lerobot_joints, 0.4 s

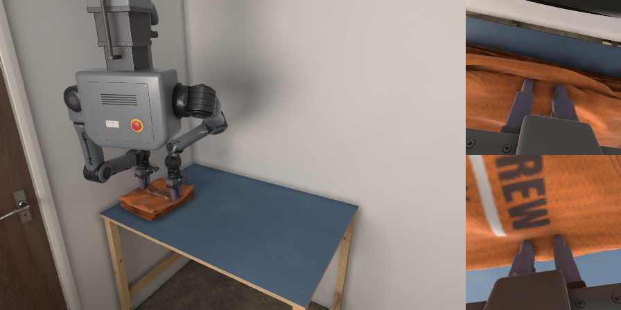R joints 64 -1 -116 73 -58 -19 95, 360 33 63, 1 0 -100, 94 -34 1, 28. L joints 1 4 -3 86 -2 -86 76, 441 263 64, 3 7 -100, 94 -34 0, 28. Torso joints 617. Base. Camera -1023 -615 892, 90 22 -37, 23 -97 -1
{"right_j1.pos": 63.7, "right_j2.pos": -1.3, "right_j3.pos": -116.3, "right_j4.pos": 73.0, "right_j5.pos": -58.2, "right_j6.pos": -18.5, "right_j7.pos": 95.2, "right_grip.pos": 30, "left_j1.pos": 1.0, "left_j2.pos": 4.1, "left_j3.pos": -3.3, "left_j4.pos": 86.3, "left_j5.pos": -2.2, "left_j6.pos": -85.9, "left_j7.pos": 75.8, "left_grip.pos": 30, "t1.pos": 616.9, "forward.pos": 0.0, "left.pos": 0.0, "turn_left.pos": 0.0}

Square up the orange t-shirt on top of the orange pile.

{"right_j1.pos": 63.5, "right_j2.pos": -1.3, "right_j3.pos": -116.4, "right_j4.pos": 72.9, "right_j5.pos": -58.0, "right_j6.pos": -18.6, "right_j7.pos": 95.1, "right_grip.pos": 30, "left_j1.pos": 1.0, "left_j2.pos": 4.2, "left_j3.pos": -3.5, "left_j4.pos": 86.0, "left_j5.pos": -2.1, "left_j6.pos": -85.5, "left_j7.pos": 75.9, "left_grip.pos": 30, "t1.pos": 616.8, "forward.pos": 0.0, "left.pos": 0.1, "turn_left.pos": 0.0}
